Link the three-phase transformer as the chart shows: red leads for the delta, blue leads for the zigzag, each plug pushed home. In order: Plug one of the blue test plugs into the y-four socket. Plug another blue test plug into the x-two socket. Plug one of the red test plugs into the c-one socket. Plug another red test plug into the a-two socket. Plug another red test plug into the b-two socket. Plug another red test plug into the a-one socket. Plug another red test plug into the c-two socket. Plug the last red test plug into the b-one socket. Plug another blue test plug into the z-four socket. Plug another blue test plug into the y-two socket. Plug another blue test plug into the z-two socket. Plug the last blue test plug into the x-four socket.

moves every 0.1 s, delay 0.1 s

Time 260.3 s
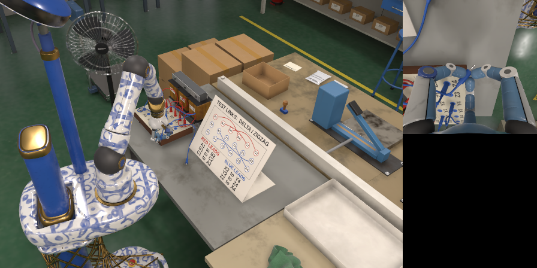C540 R449819613500600500400500493010t500484632i510506632m490506631e441691564

R500505500
hold
hold
hold
Ri499497499m502495497
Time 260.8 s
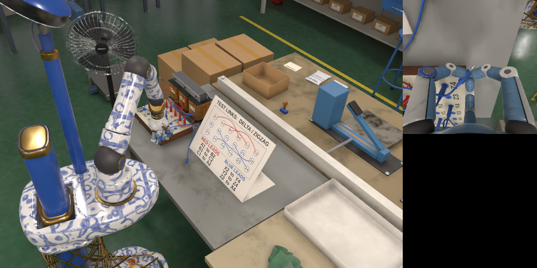C540 R449821613500600500400500493010t500484632i510506632m490506631e442692566

hold
hold
R500504500t500503498i501499500m501497499
R500508501
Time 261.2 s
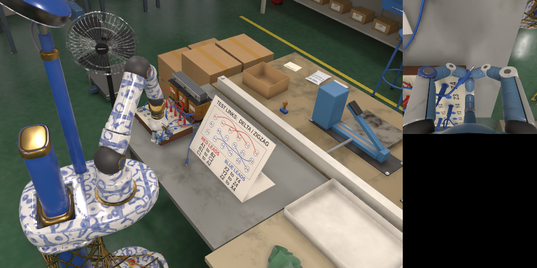C540 R449821613500600500400500493010t500484632i510505632m489506631e442692566

R500511501500499499500t500504497
R500512500m502497498
R500511500t500501499i498501499m501499499
R500509501501499500500i499501499
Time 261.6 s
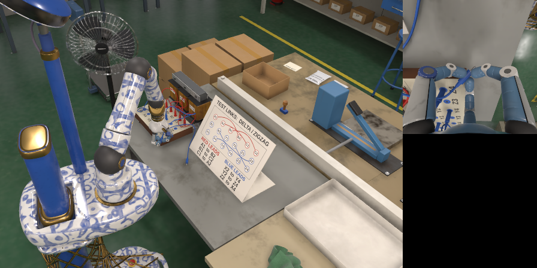C540 R449825614501600500400500492010t500484632i511504632m489506632e443695568

R499508502501493500500i498501499
R499507503500487500500
R500505505500482500500
R500503506500480500500t500503499i499499500m503498498
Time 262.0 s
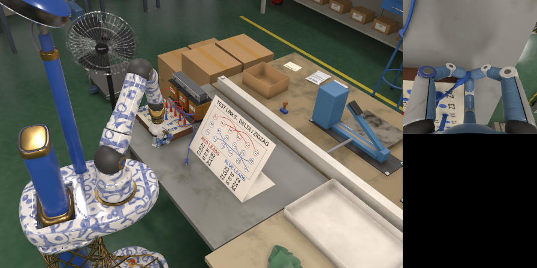C540 R449829614500600500401500483011t500483632i509506631m488506632e444697570

R500501505500485500500i499499499
R499500503500491500500t500505498i498499499m504497498
R499498501t500504498m503497498
R500496499i496498498
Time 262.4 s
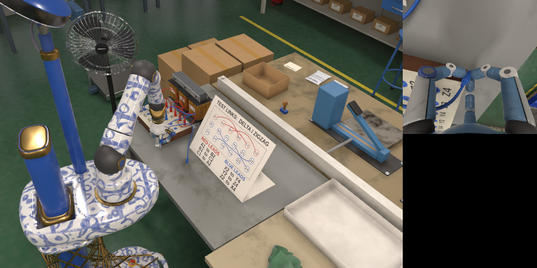C540 R449830616500600501407500462009t500484632i510505631m490506631e447699570

R500489497t500503498i496497497m502497498
R500481495t500505498i495496497m503497498
R500471496t500503499i497498498m502498499e493481484
R500463497
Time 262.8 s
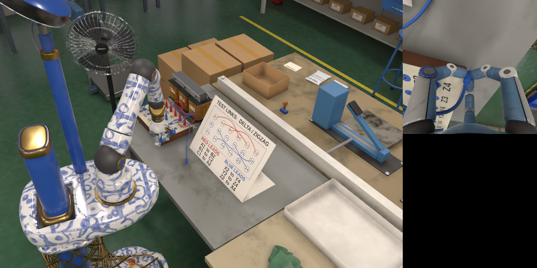C540 R449825615500600501408500462008t500485632i509505631m490505631e446696567

R499458499i497497497m503498498
R501457501499502500500t500503498i496496497m504498498
R503462505499507499500t500504498i496496496m504497497
R505469511500513499500i495496496m505497497
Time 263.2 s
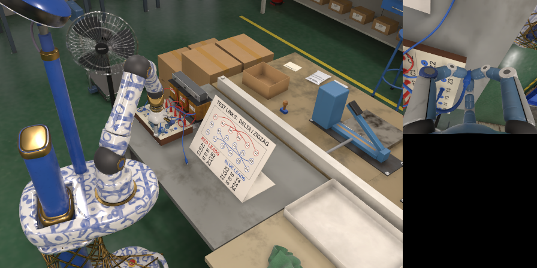C540 R449809614500600501407501462008t500485632i509506631m490505631e443687558

R508479518501523498500
R512488525501532497500
R514496530502538497500
R515498533503541497500
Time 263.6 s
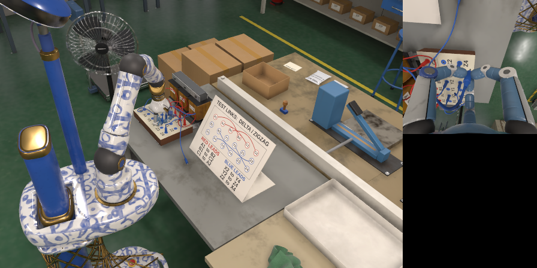C540 R453800621504600501400504492008t500485632i509505631m490505631e440685558

R516499533504542496500
R516500533505543496500
R514503530505539496500
R512507526505534497500i495495495m505498497e489520522
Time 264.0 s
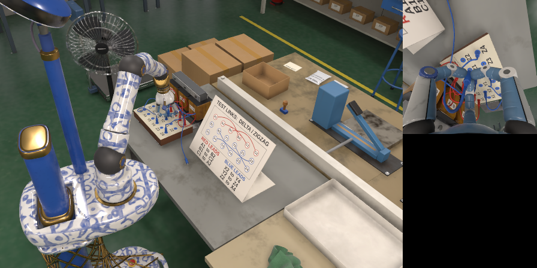C540 R460799635509600501414508550008t500485632i509505631m490505631e437693568

R509513519504524497500
R506519513503515498500
R504524505502508499500
R503526500t500502499i496497496m502499499
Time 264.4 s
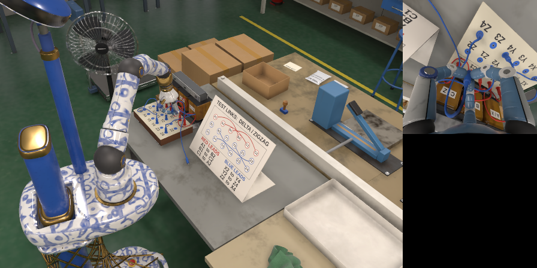C540 R463805643513599501439507579007t500485632i509505631m491505631e434701576

R503522496
R504517493
R506510491t500503499i497498499m503498498
R506506491
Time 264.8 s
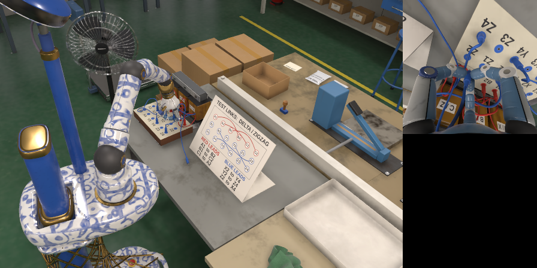C540 R465814642513599501441507581008t500485632i509505631m491506632e435705578

R505503493
R503502496
R502500498
hold
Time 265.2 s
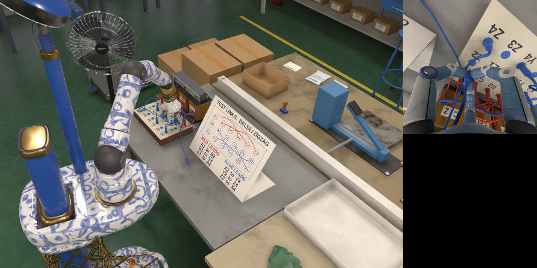C540 R467816640513599502441507581008t500485632i509505632m491506632e437704578

hold
hold
hold
hold
hold
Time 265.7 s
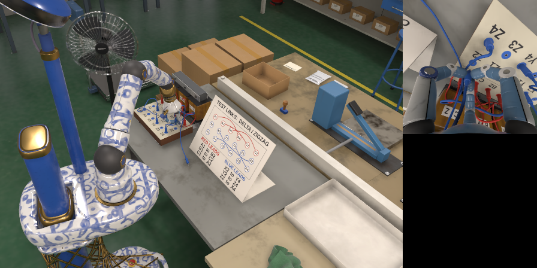C540 R467816639513599502441507581008t500485632i509505632m491506632e437704577

hold
R499503499498500502500
R499507499496500504500
R499510499495500506500
R498511500495500507500
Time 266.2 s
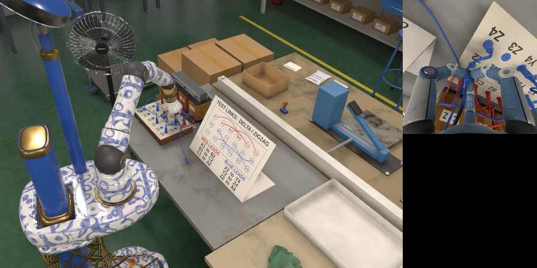C540 R467817639510599498441508580008t500485632i509505632m491506632e438706578

R499510500498500505500
R500508500501500504500
R500505499504500504500
R500503499504500503500
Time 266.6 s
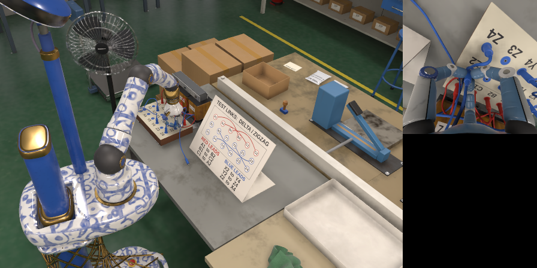C540 R466821639503600496440505580008t500485632i509505632m491506632e442710580

R500502500503500502500t500504498i496497497m504497497
Ri495497497m505497497
Rt500505498i494497496m506497497
hold
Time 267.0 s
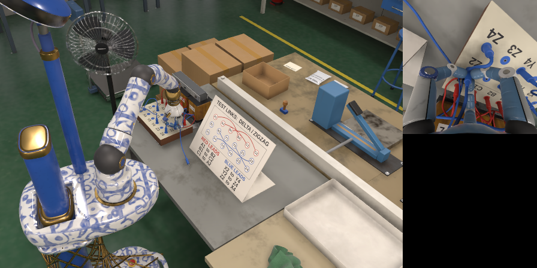C540 R466821639500600500440500580007t500486632i509505632m491506631e444709578

hold
Rt500508495i490493492m511493492
R499502501t500514490i483489484m518489484
R499503501t500516488i480488480m521488480
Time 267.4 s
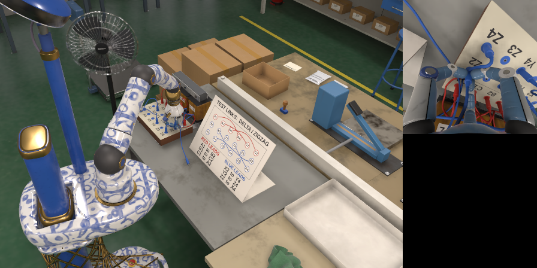C540 R466821639500600500440500580007t500487631i509505632m491506632e444709578

Rm521488480
R500504500t500516489
R500505500
R500505500
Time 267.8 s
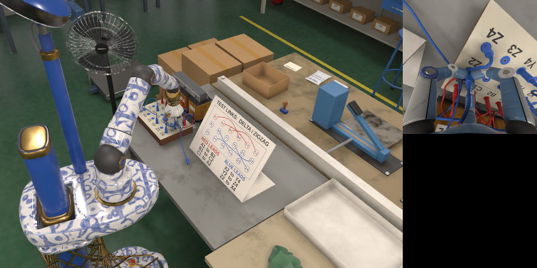C540 R466822639500600500440500580006t500487631i508506632m490506631e444709578

hold
hold
hold
hold
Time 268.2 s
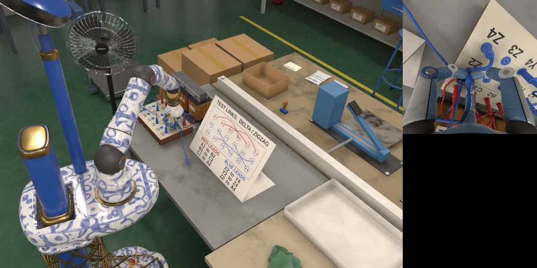C540 R466822639500600500440500580006t500487631i508506632m490506632e444710579

R500501500
R500499500t500512492i484490486m517490486
R500497500t500504498i495496495m506496495
R501494499t500497501i505502500m496502500
R501492499t500496502i507503501m494503501
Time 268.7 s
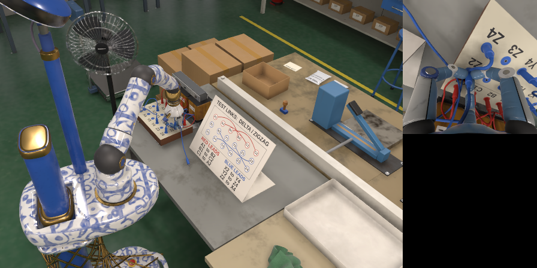C540 R466822639500600500440500580006t500487631i508506632m491506632e444709579

R501492500t500496501i507503501m493503501
R501495500t500496501m496502501
Rt500499500i501501500m499501500
hold
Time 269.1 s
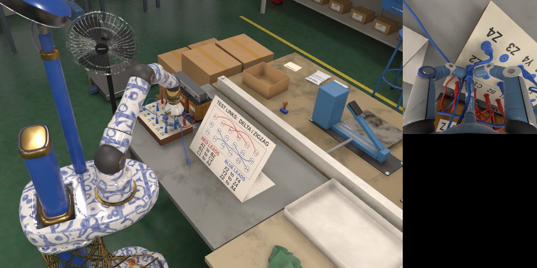C540 R466820639500600500440500580019t500483633i515509633m485509633e444708578

Rm501500500
hold
hold
Ri500499500
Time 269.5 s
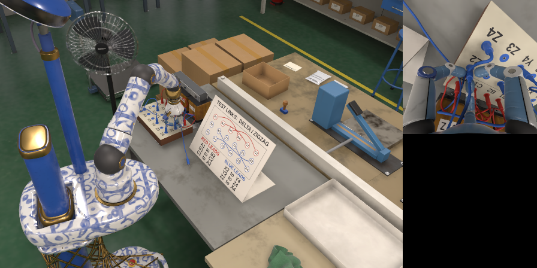C540 R466819639500600500440500580019t500483633i515509633m485509633e444708578

hold
hold
hold
Rt500499500i500501500m499500500
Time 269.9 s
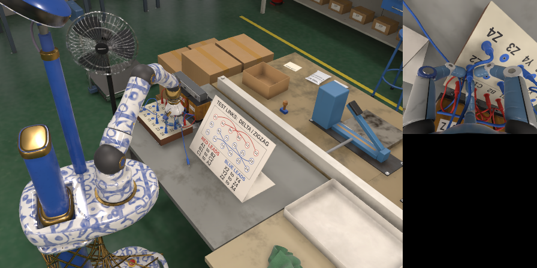C540 R466820639500600500440500580018t500483633i515508632m485509633e444708578

Rt500496500i503502500m496502500
hold
hold
hold
hold
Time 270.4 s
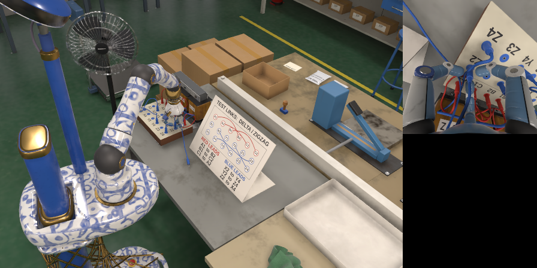C540 R466820639500600500440500580025t500479633i518510632m482510633e444708578

hold
hold
hold
hold
R500498499t500503500i498499500m502499500
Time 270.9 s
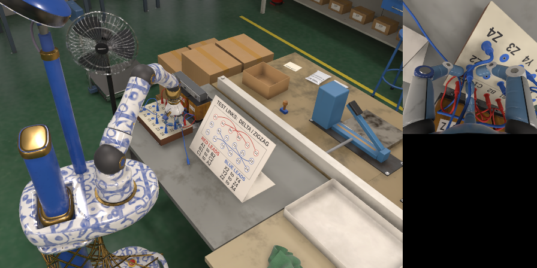C540 R466820639500600500440500580026t500479633i518510633m482511633e444708578

R500496499t500503499i498499499m502498499
Rt500508496i490495494m510494494
Rt500504500i496498500m504498500
Rt500503501i497498501m503498501
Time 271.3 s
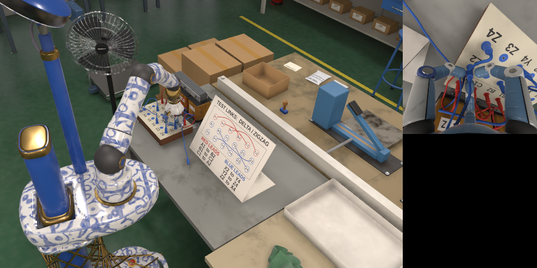C540 R466819639500600500440500580015t500484631i513508630m487508630e444707577

Rt500501502i499499503m501499503
Rt500503501i497498501m503498501
Rt500504500i496498500m504498500
Rt500505500i501500500m504498500
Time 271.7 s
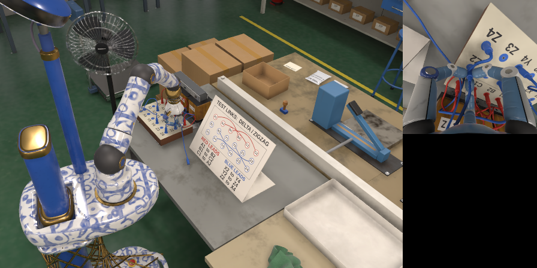C540 R466819639500600500440500580010t500486633i511507633m489506633e444707577

Rt500505500m500501500
Rt500507495i491494494m509495494
Rt500513489i482489485m517490485
Rt500515487i478487482m520487482
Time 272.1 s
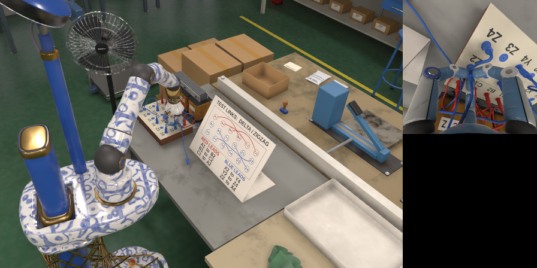C540 R467819639500600500440500580008t500489633i511507632m490506633e444707577

Rt500513490i483490486m517490486
hold
Ri483490486
hold
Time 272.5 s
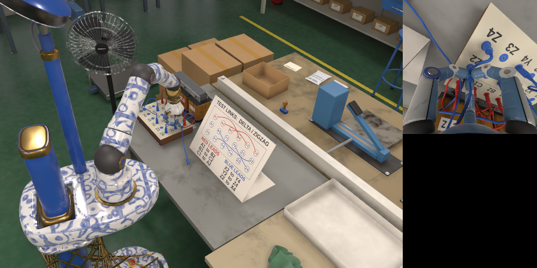C540 R466819639500600500440500580007t500489633i510506632m490505633e444707577

hold
R500501500
R500503500
R500505500t500514489i482489485m518490484
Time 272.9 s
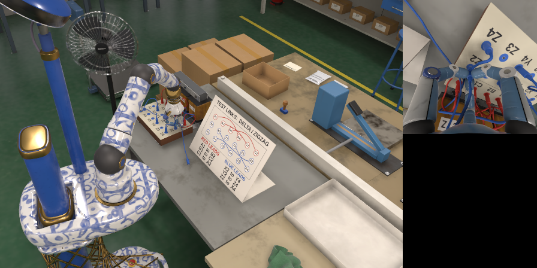C540 R466819639500600500440500580007t500489633i510506632m490505633e444707577

R500506500t500515488i480488483m520489482
R500507500t500517486i478487480m522488479
R500509500i477487479m523487478
R500509500
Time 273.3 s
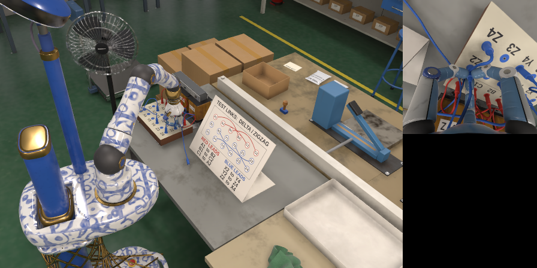C540 R466820639500600500440500580006t500489633i510506632m490505632e444708578

Rt500517486
hold
hold
hold
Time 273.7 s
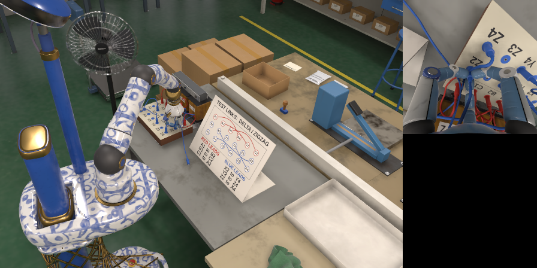C540 R466821639500600500440500580007t500489633i510506632m490505632e445709578

hold
hold
hold
R500503500
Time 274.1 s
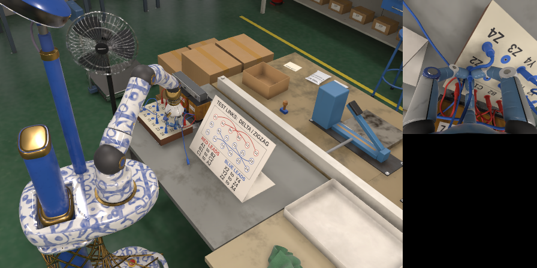C540 R466821639500600500440500580007t500489633i510506632m490505632e445709578

R500502500t500514489i481489484m519490483
R500500500t500503495i493496493m507497493
R500497500t500492499i505503499m494504499
R500491500t500489500i509505500m491506500
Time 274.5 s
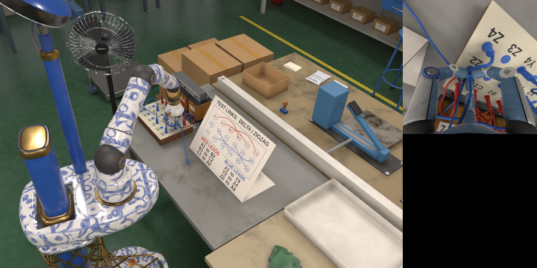C540 R466821639500600500440500580007t500488633i510506632m490505632e445709578

R500484500t500489501i510506501m489507501
R500478499t500494501m493504502
R500472500t500499500i503501501m497501501
R500465498
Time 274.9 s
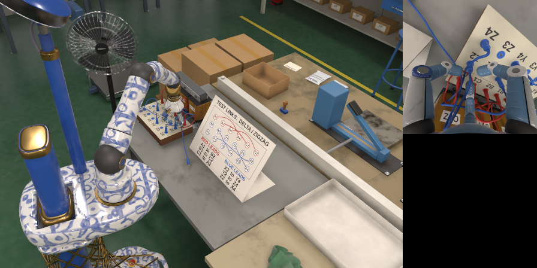C540 R466814639500600500440500580030t500477633i520512632m480511633e444705576

R501462496501498500500i499499500m501500500
R504467487503491499500
R508477476505484497500
R513494462506476495500
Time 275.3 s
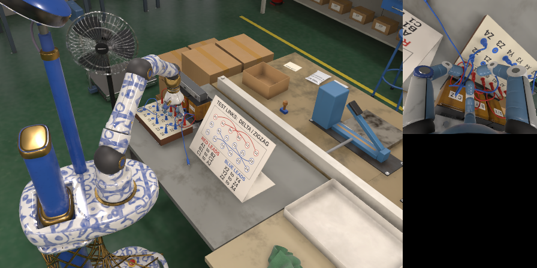C540 R468800636502600503434498575028t500478633i519511633m481511633e443696569

R517508452506469493500
R519520446503465493500
R519527446499464494500
R519533448494465497500
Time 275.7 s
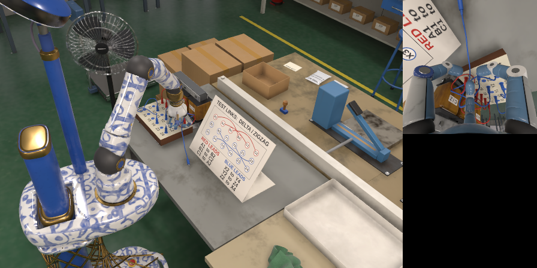C540 R475804616507599513408502539028t500478633i519511633m481511633e447686555

R518536451491467499500
R516538457490471501500e528516500
R513539464491476503500e527520504
R509535476493483503500
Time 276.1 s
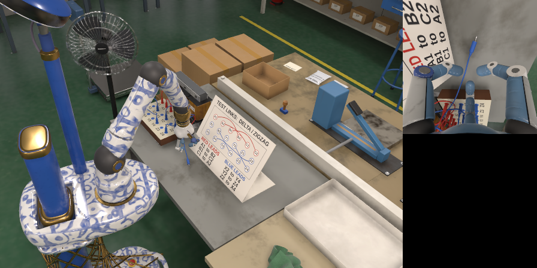C540 R481819597503600504400503494028t500478633i519511633m481511633e458689551

R506528485496490502500
R503519493498496501500
R501512497499499500500
R500506500
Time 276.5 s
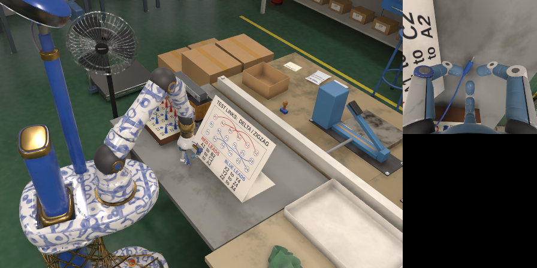C540 R483830591500600500402499481028t500478633i519511633m481511633e466696553

hold
hold
R500499500
hold
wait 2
